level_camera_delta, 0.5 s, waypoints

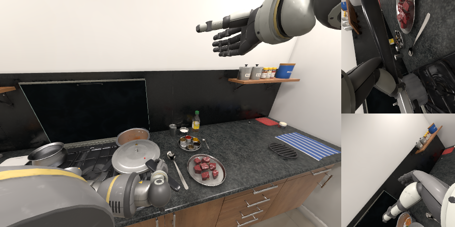R 90 -57 310, -79 7 61, 62 7 78, 81, tips 13 -10 103, 18 89 104, 3 90 105, -11 90 102, -24 88 86. L -78 478 392, -64 52 57, -67 -1 -74, 14, tips 14 -25 103, 18 -47 104, 5 -57 104, -10 -66 102, -24 -53 92. Camera 664, 0 41 91, 100 0 0

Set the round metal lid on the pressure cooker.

R500500499 L423499585503531503486t493479493i499507498m499508497r500508499l500500500
